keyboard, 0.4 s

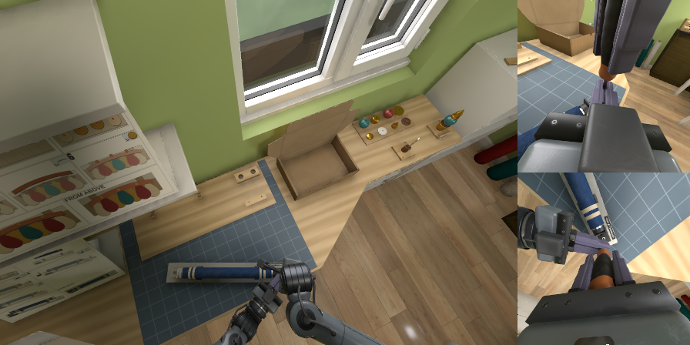R 91 826 -43, 0 100 0, 21 0 98, 33. L 90 892 -45, 65 20 73, 74 1 -67, 6. Base. Head 0 69. Camera 988, 0 93 36, 100 0 0

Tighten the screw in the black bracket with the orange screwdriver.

R> z21 L> x6
